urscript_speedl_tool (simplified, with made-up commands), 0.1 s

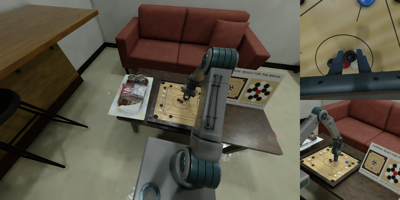R 313 736 543, 1 100 0, 79 0 -61, 27. Base. Camera 1265, 0 82 58, 100 0 0

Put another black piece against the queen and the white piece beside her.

speedl(in_tool([0.000, 0.000, 0.000, 0.00, 0.00, 0.00]), a=5)
rq_move(204)
set_base([0.000, 0.000, 0.00])
